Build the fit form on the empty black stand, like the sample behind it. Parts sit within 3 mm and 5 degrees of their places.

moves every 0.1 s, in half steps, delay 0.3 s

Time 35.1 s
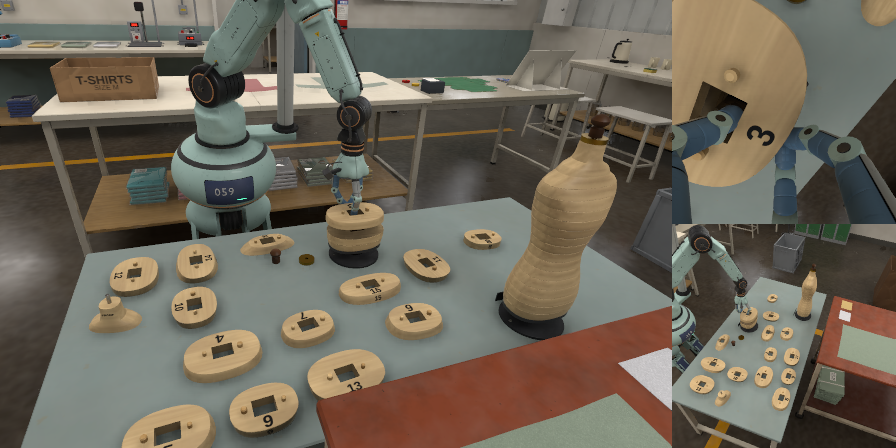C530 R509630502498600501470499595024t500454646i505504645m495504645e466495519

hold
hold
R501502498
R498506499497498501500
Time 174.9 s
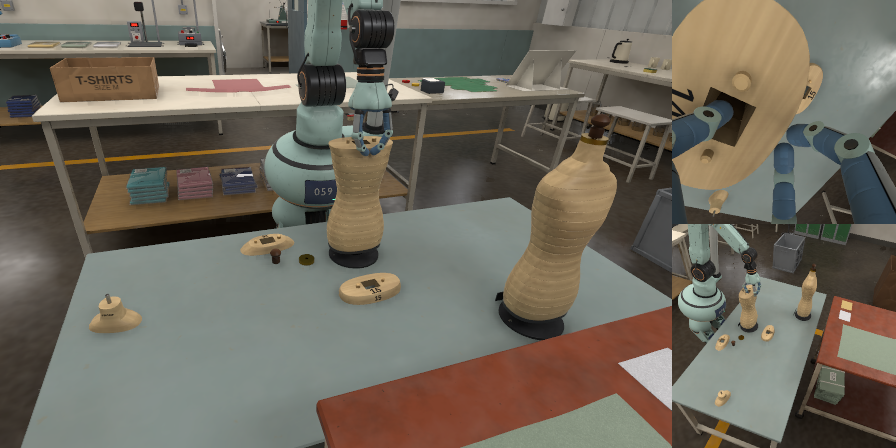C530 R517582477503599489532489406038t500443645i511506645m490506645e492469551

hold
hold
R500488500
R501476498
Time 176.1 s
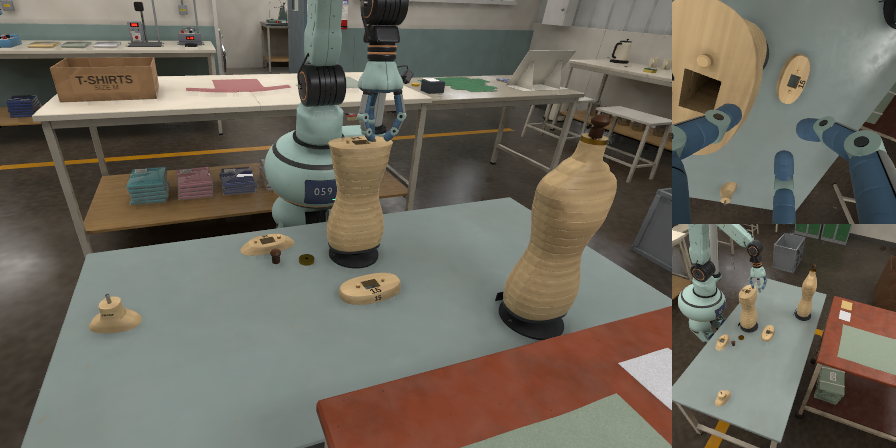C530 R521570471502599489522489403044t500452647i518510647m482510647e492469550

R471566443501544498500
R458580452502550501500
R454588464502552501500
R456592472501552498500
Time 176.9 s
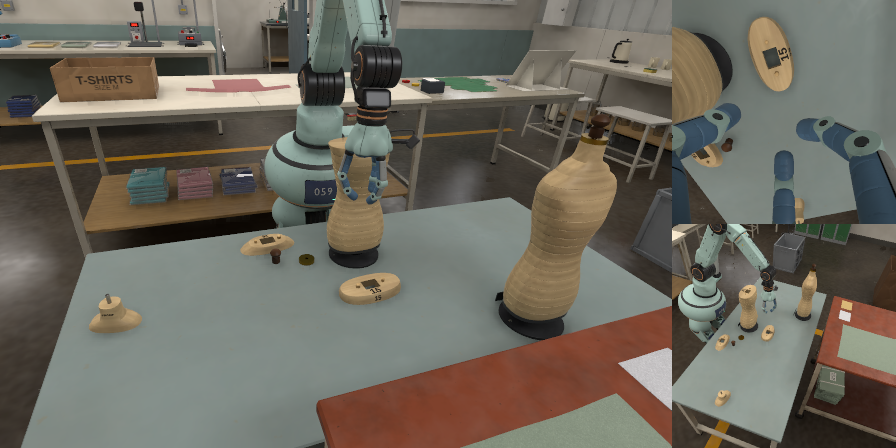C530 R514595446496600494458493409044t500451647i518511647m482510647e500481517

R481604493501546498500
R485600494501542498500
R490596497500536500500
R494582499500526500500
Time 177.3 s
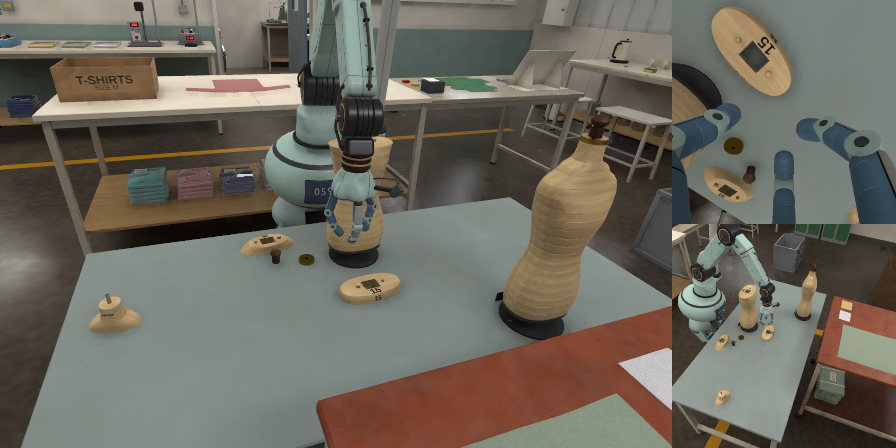C530 R507620443496600498424496435044t500451647i518511647m482510647e501491503

R496566500498518499500
R498546499498512499500
R499534502500508500500
R500528500500506500500
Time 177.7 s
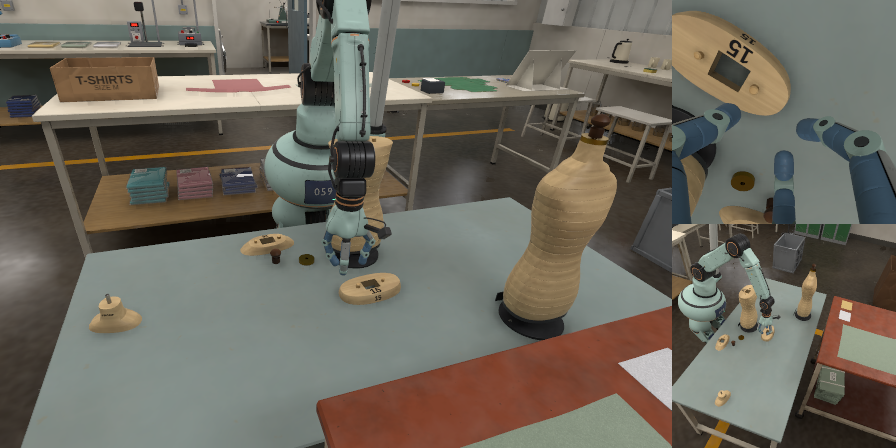C530 R505638442496600500411497454044t500451647i518511647m482510647e501503491

R500518500
hold
hold
Rt500488500
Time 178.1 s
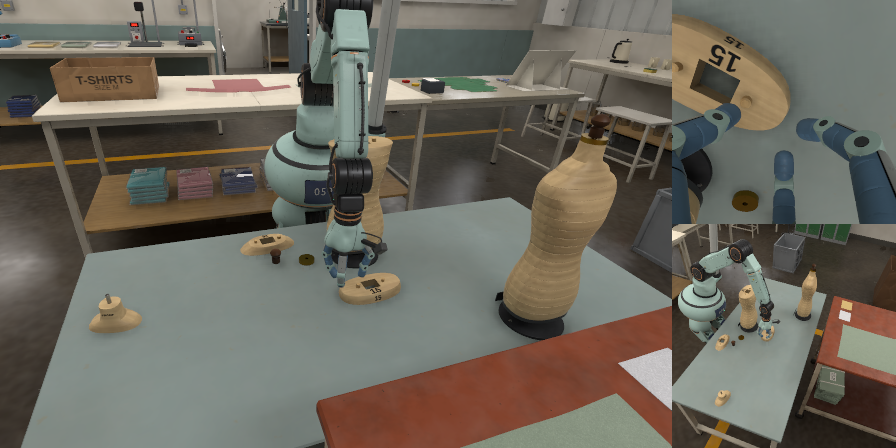C530 R505647442496600500408497461044t500451647i518511647m482510647e502509486

Rt500486500
Rt500487500
Rt500491500
Rt500492500
Rt500493500
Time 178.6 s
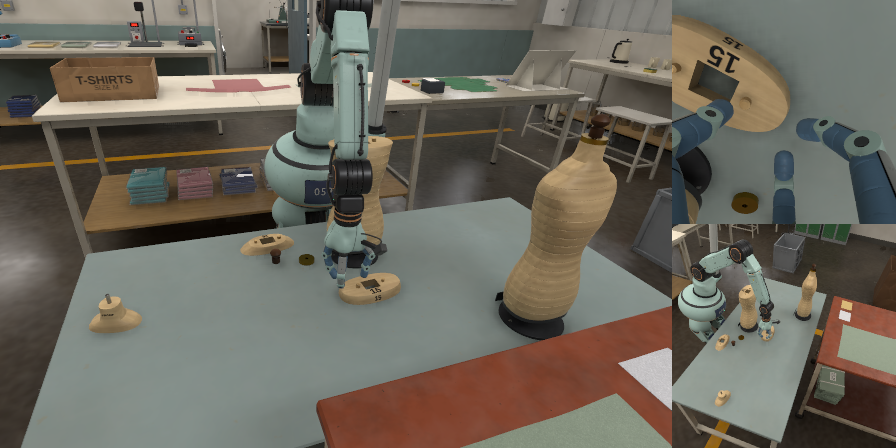C530 R505647442497600500408497461051t500442647i518511647m482510647e502509486

Rt500494500
hold
Rt500498500
hold
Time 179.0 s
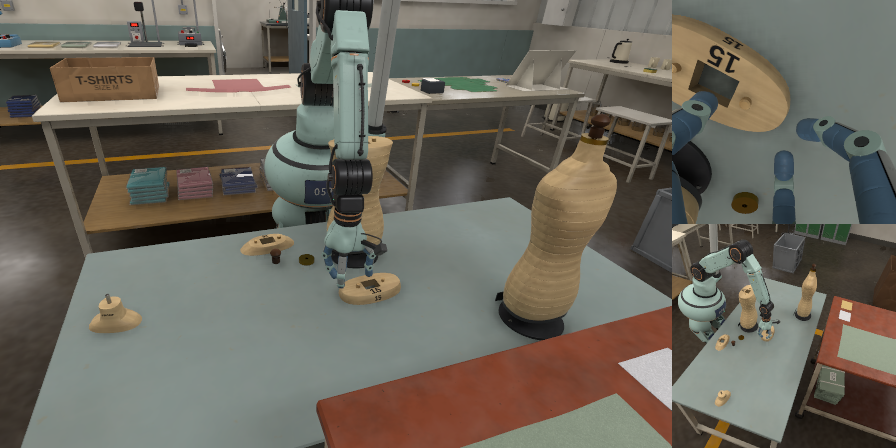C530 R505647442497600500408497461058t500430647i518511647m482510647e502509486

hold
R498518499
R497536498
R497544498
R498540499
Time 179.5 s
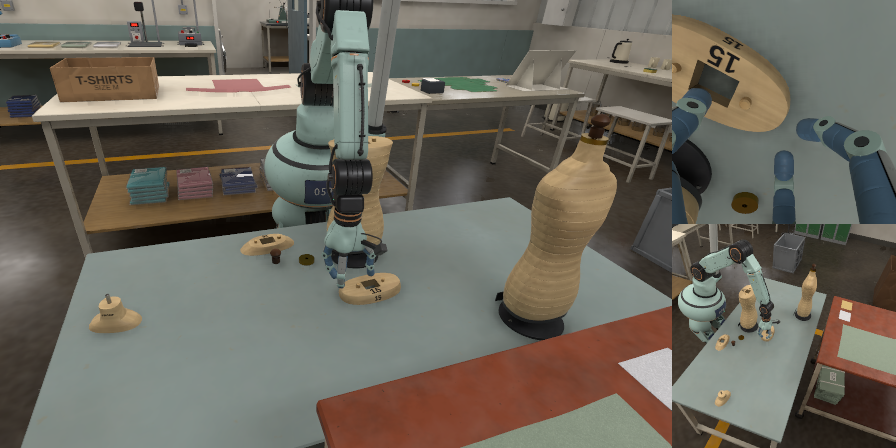C530 R505647442497600500408497461061t500426647i518511647m482510647e502509486

R500532500
R500522500
R500512500
hold
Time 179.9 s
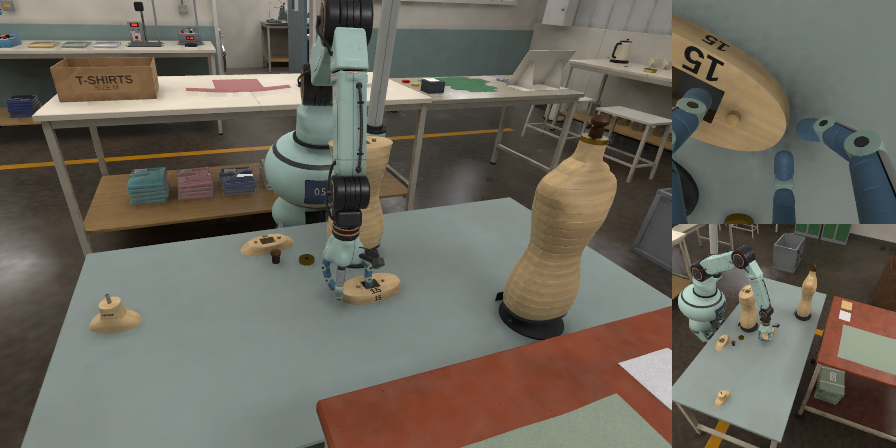C530 R504656442497600500408497461061t500426647i518511647m482510647e502516482

hold
Rt500512500i495497499m504498500
Rt500515500
Rt500513500i495497500m504497500
Rt500504499i498499500m504497500
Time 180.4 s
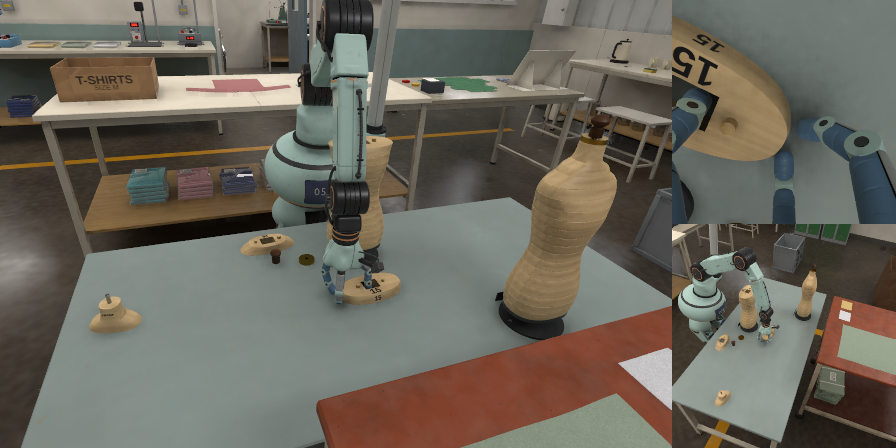C530 R504659442497600500408497461061t500426647i518511647m482510647e502518481

Rt500509500i495496497m506496497
Rt500518499i485490490m516491490
Rt500527498i476485483m524486483
Rt500529497i476484481m524484482
Ri480483484m517483486
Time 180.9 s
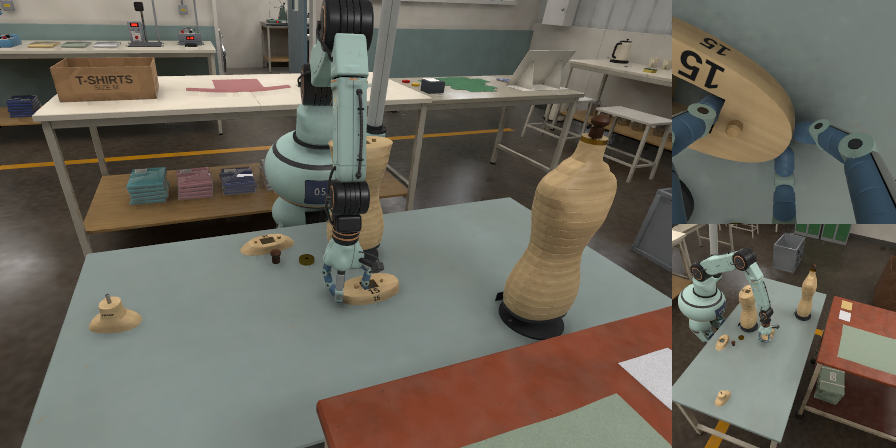C530 R504658442496600500408497461048t500438646i514509647m486509647e502518481

Ri484483486m513483488
Ri485482486m512482488
hold
hold
R500488500501498498500i486482487m511482489
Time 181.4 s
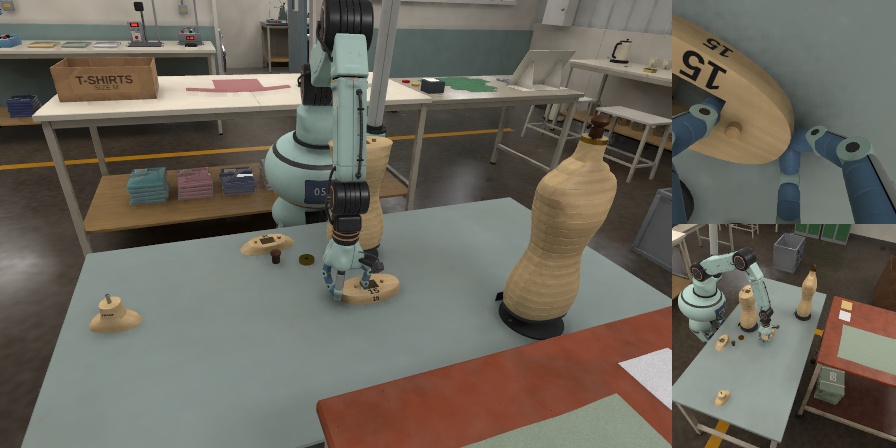C530 R504659442497600500408497461039t500440646i507509644m494509643e502518481

R504474498501494498500
R512452491498480499500
R526434483500464500500i487481487m510481489
R538426476500450500500
R543424470501440498500m509481490
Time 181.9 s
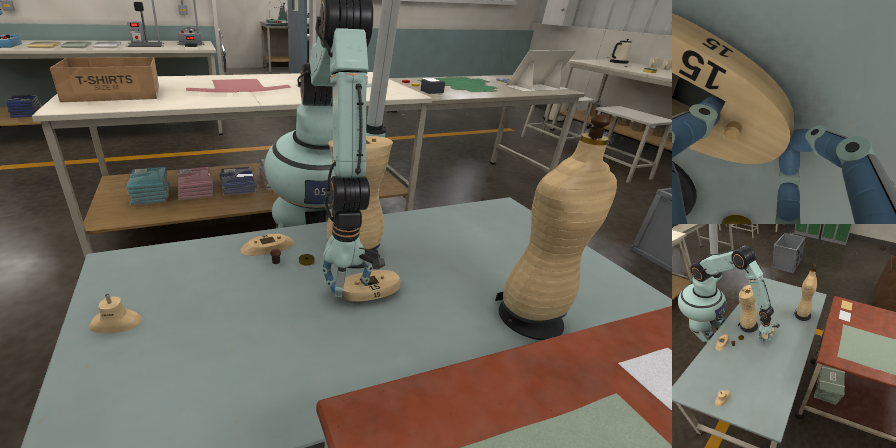C530 R505655442497600500410497457039t500440646i507509644m494509643e502516482

R544428468501434498500
R543434470500432500500i488481488m508481490
R543438474500432500500
R539442477500432500500i489481489m507481491
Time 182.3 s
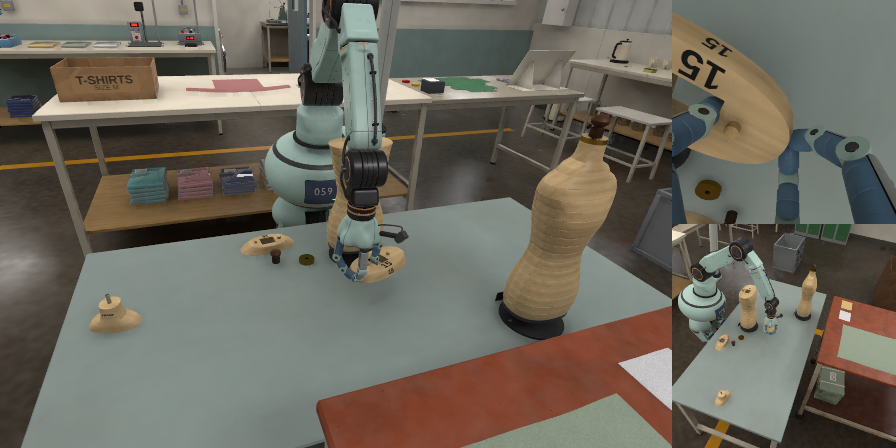C530 R512641437498600498429497430039t500439646i507508644m494509643e504507488

R535442479501432498500
R533442483501432498500
R531442486500430500500t500529497i490481488m507481491
R531440490500430500500
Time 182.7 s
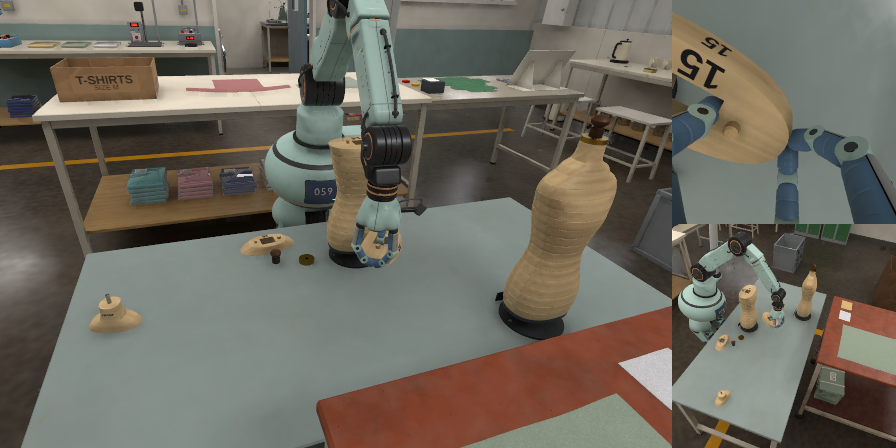C530 R522625430499600497479497402039t500438646i506508644m493508643e507503492

R526440495500432500500i491481489m506481492
R521436500500430500500
R516436509502430501500
R509436517502430501500t500530498i492481490m505481492
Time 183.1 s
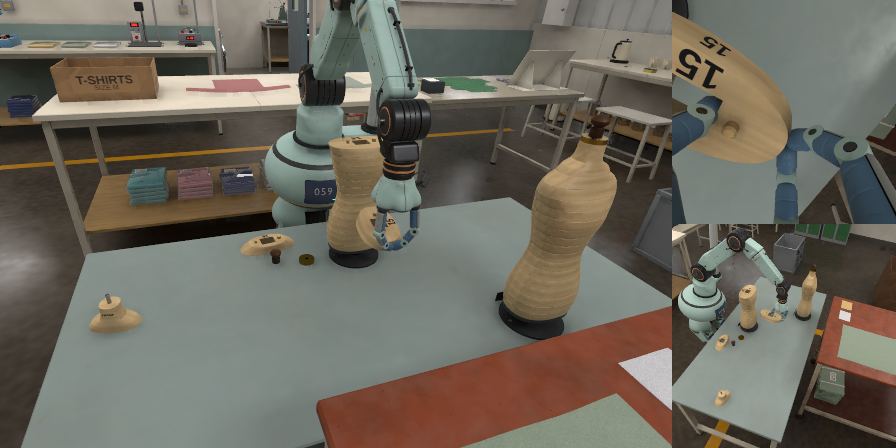C530 R529612427500600497531497405039t500438646i506507644m493507644e508499496

R502436524500430500500
R495438532500430500500
R489440538502432501500
R484440544502432501500
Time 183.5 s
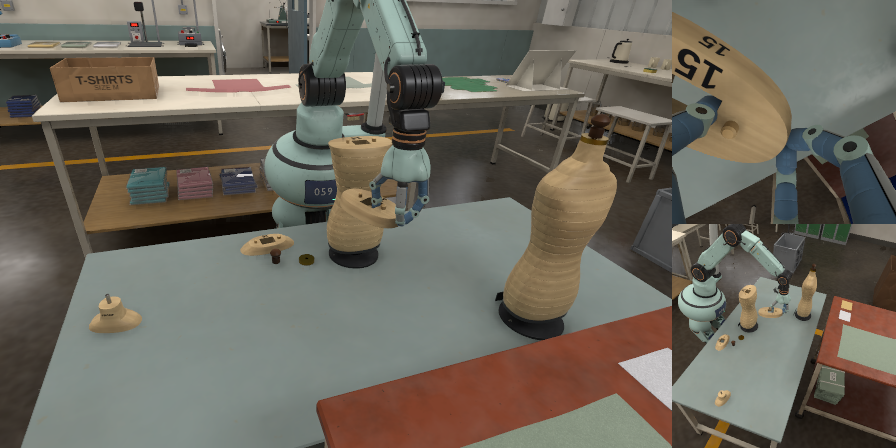C530 R531598430501600498575498434039t500437646i507506644m493507644e508493502

R481440549500432500500
R476440553500432500500
R474442556501438503500
R472444555501446503500
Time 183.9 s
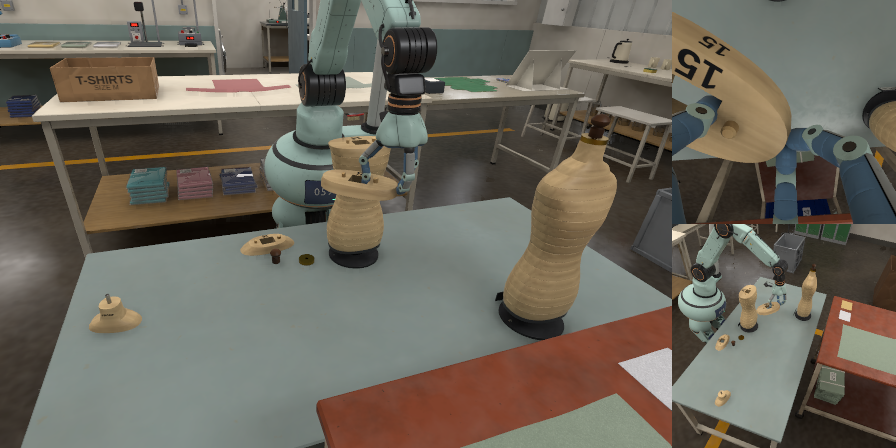C530 R529587437502600499597498474039t500437646i506506644m492507644e504485512

R477454547502458501500
R481466536502472501500i493481490
R486476524502482501500
R490484517502490501500
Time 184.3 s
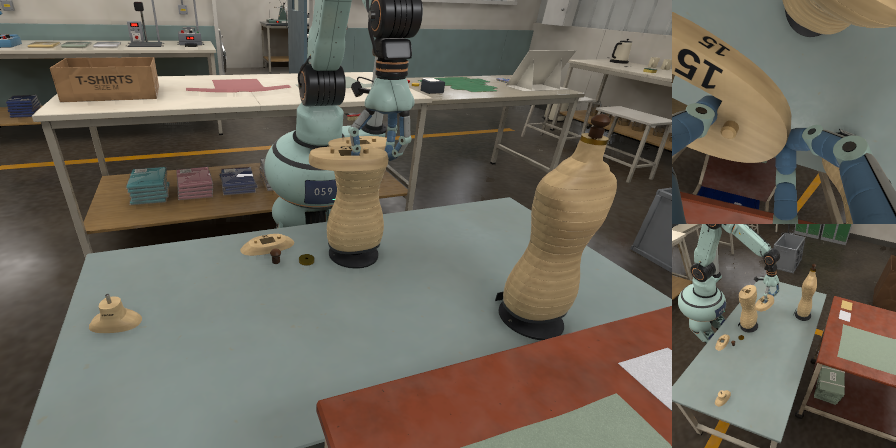C530 R524574449502600499598498521039t500437646i506506644m492507644e499476526

R495492509
R499498502499498502500
R500500500
hold
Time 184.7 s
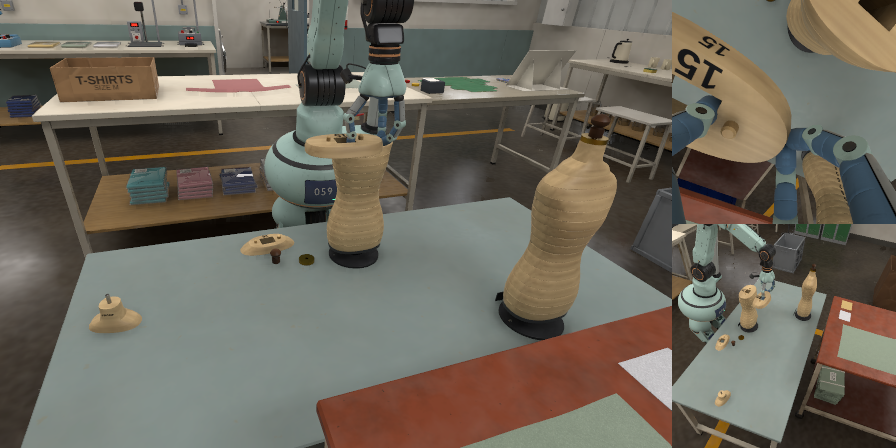C530 R520568456502600501593498536039t500437646i507506644m492507644e497474533

hold
B493504500
B482512500
B470520500
B460526500
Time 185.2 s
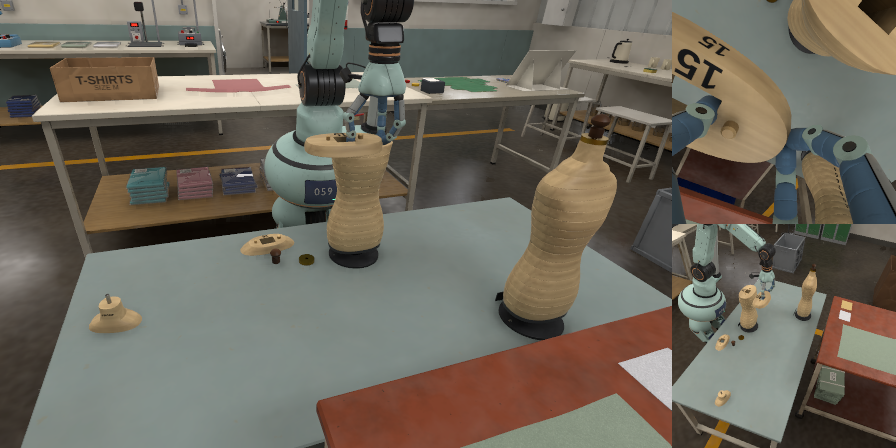C530 R520568456502600500593498536039t500437646i507506644m492507644e497473533

B453530501
B452531501
B454530500
B461525500
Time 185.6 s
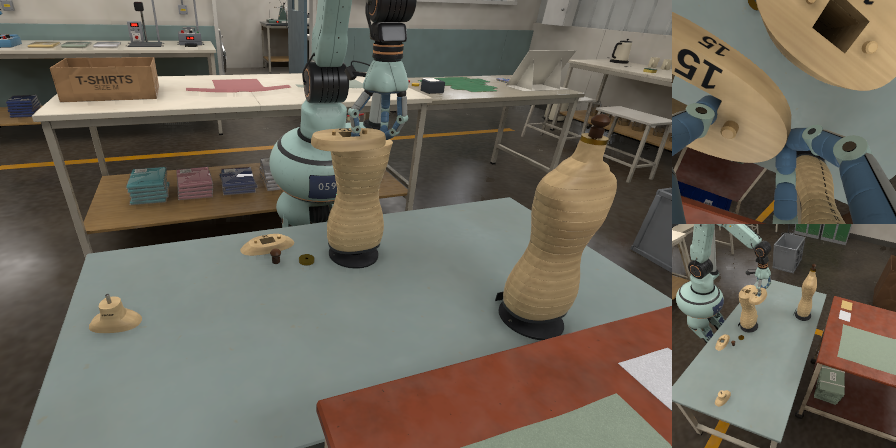C530 R524568469502600501593498536039t500437646i507506644m492506644e501473547

B470519500
B482512500
hold
hold
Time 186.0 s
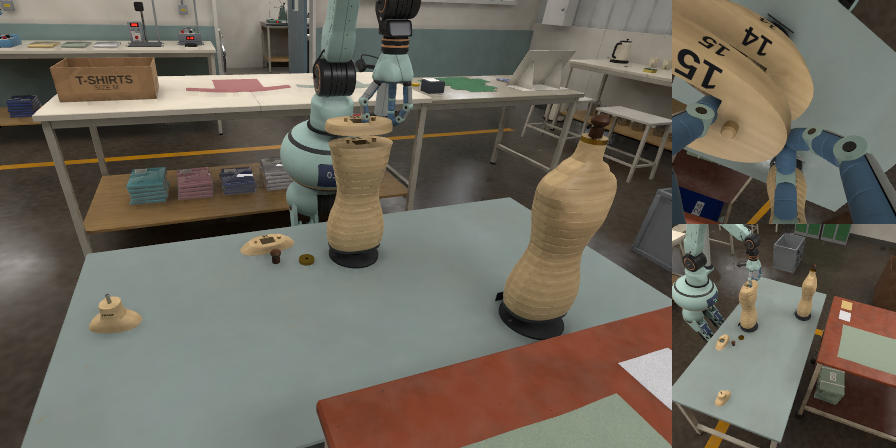C530 R530568493502600500593498536039t500437646i507506644m492506644e506473569

hold
hold
hold
hold
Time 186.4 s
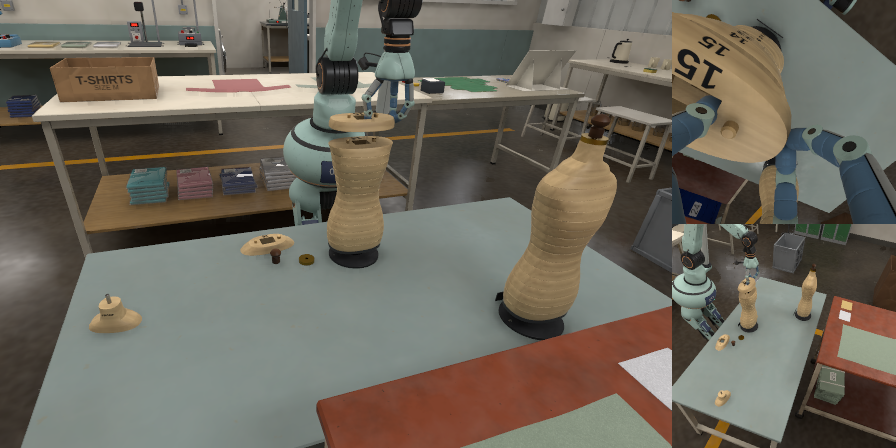C530 R532568498502600500593498536039t500437646i507506644m492506644e508473575

hold
R501506498
R501510498t500530498i494481491m505482492
R502512497
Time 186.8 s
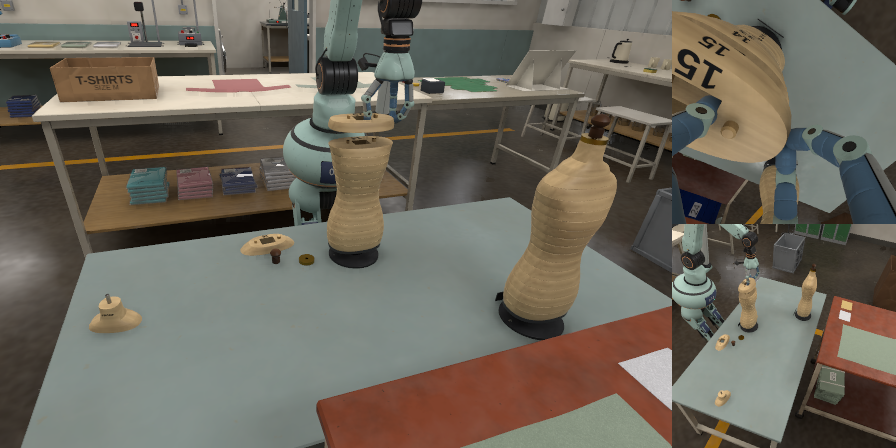C530 R531568497502600500593498536039t500437646i507506644m492506644e508473574

R501512498
R500510500
R500506500
hold
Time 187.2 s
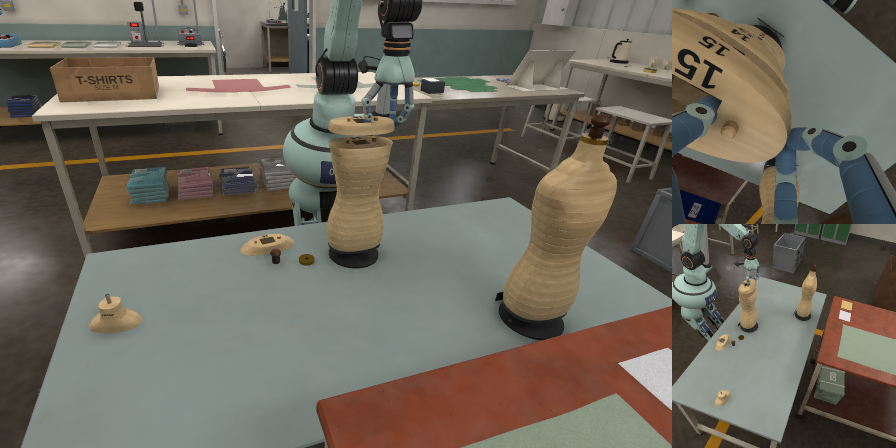C530 R532570497502600500593498536039t500437646i507506644m492507644e508474573

hold
hold
R500502500498500499500
R499506502497500498500
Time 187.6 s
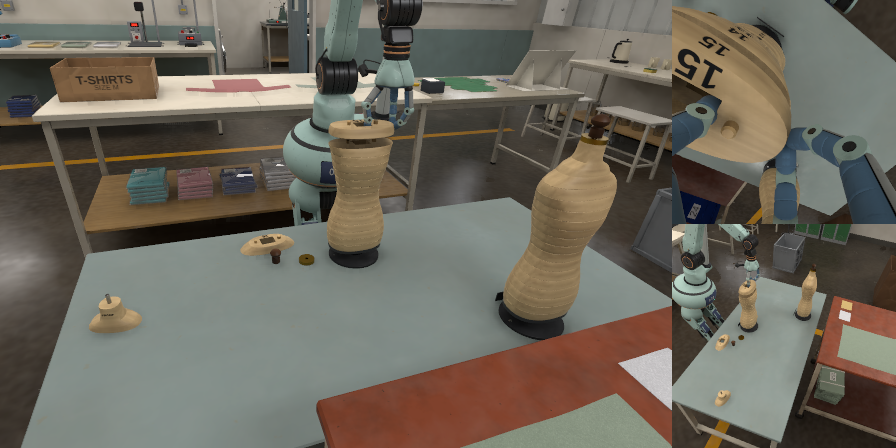C530 R532572497502600501593498536039t500437646i507506644m492507644e508474573

R500508504497500498500
R500508504497498498500
R499506502
R499508502
R500508500
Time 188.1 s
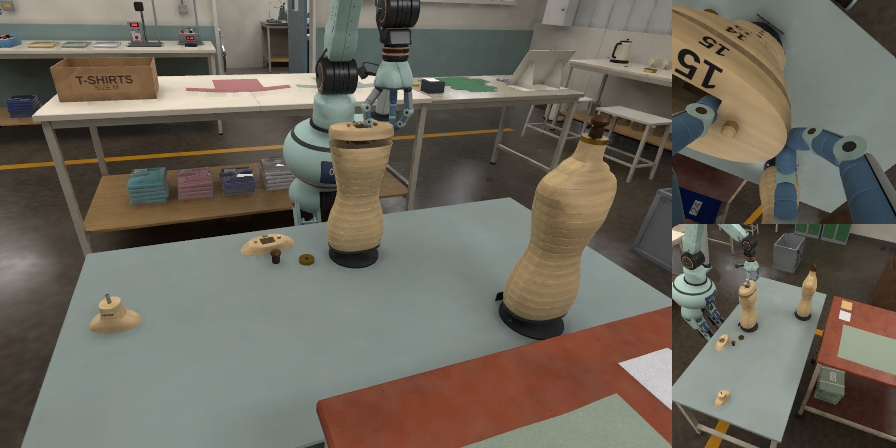C530 R532573497503600499593497536039t500437646i507506644m492507644e508474574

R500508500
R500508500
R500508500
R500508500
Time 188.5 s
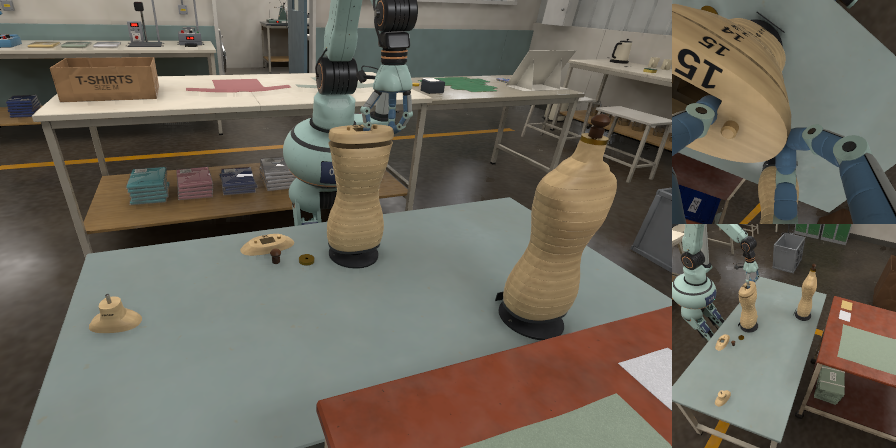C530 R532575497504600498593497537039t500437646i507506644m492507644e508474574

R500508500
R500508500
hold
hold
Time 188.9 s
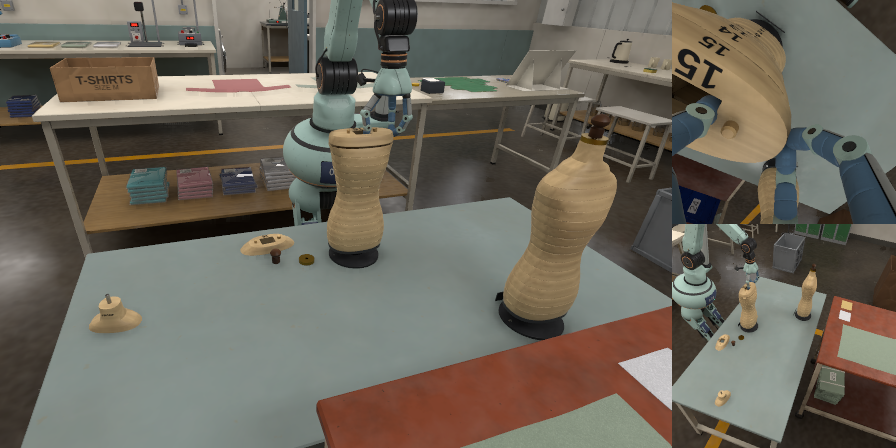C530 R532577497504600498593497537039t500437646i507506644m492507644e508474573

Rt500503501i503499499m496500499
Rt500488498i506503499m494503499
Rt500485497
Rt500483495i506503499m494503499
Rt500499500i508504501m492504501
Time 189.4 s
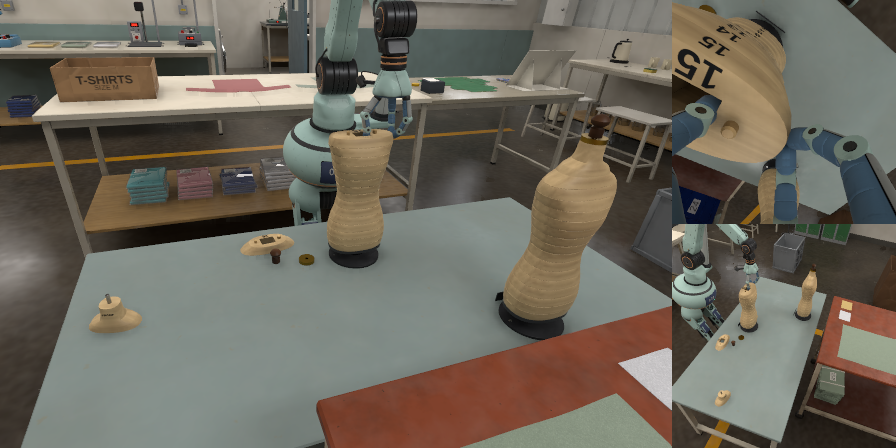C530 R532577497504600498593497537041t500436646i508507644m491507643e508474572

Rt500510503i506503503m494502503
Rt500514504i504501503m498500503
Rm500499502
Rt500505501i500499501m501499501
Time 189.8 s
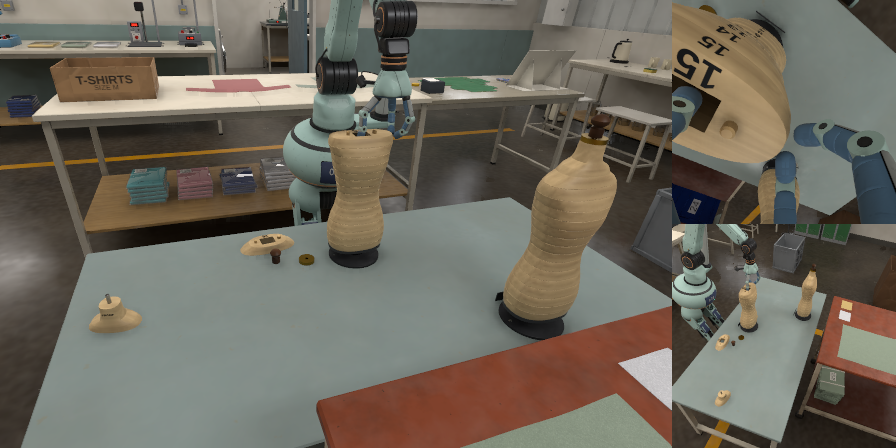C530 R532578497504600498593497537061t500423643i516511643m483511643e508474572

hold
Rt500501501
Rt500499501
R502498501t500498501
R502490501
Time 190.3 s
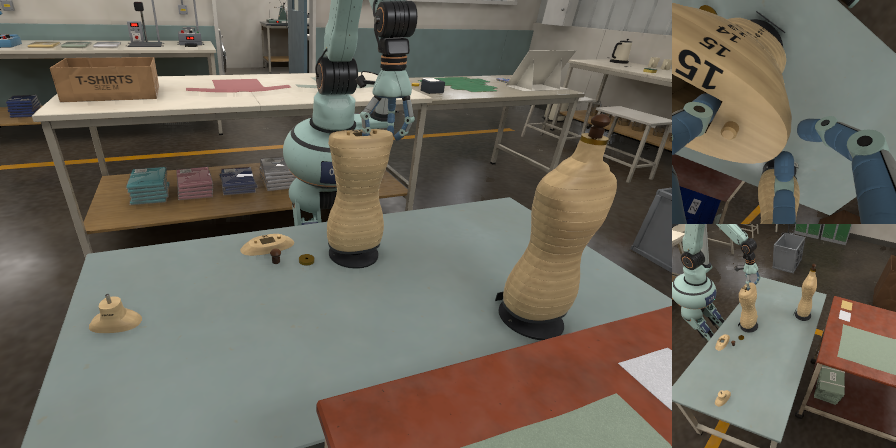C530 R532578497504600498593497537056t500435647i518511646m482511646e508474572

R499478502t500501500
R492464505501502498500t500503499
R485456514501506498500
R464458530500512500500
R443468545500518500500
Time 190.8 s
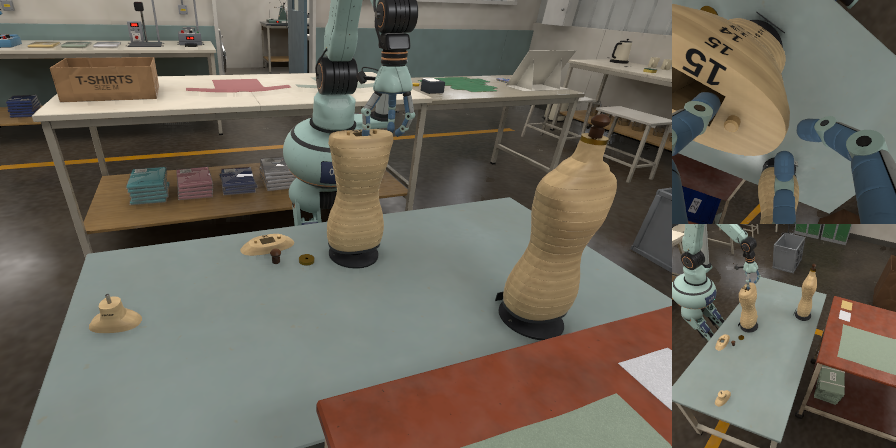C530 R532574497504600498593497537056t500434647i518511646m482511646e508474574

R426484554501524498500
R416502555503528499500
R411520549502532501500
R411534540502536501500
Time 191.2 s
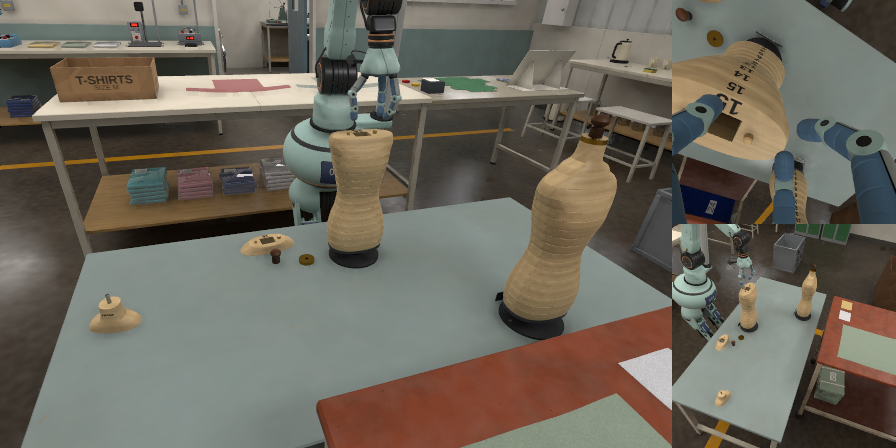C530 R522566505505600497596496527055t500436646i518511646m482511646e505471583

R414548528503538499500
R416558516503540499500
R420568502502542501500
R425574493502542501500
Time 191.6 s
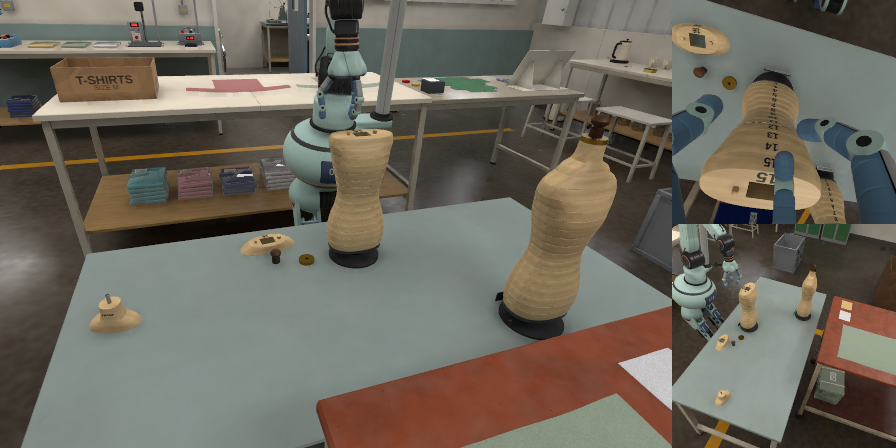C530 R503571515505600497600495502055t500436646i518511646m482511646e503469594

R433578484500542500500
R437584477500544500500
R444586469500544500500
R447586464500544500500
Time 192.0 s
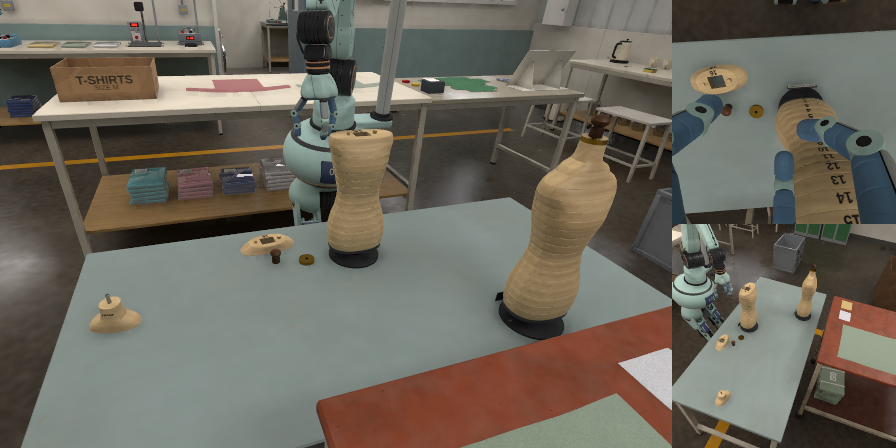C530 R489584516506600497597494475055t500436646i518511646m482511646e502470586

R450586463500542500500
R453586461500542500500
R457588458498540499500
R458586457498538499500
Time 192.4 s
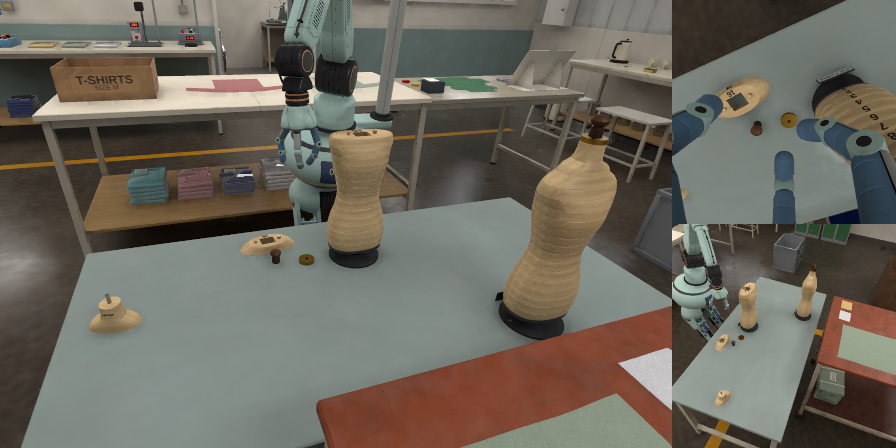C530 R475605509506600496581493442055t500436646i518511646m482511646e495476567

R459586455497534501500
R464584455497530501500
R468580460498526499500
R471574462498522499500
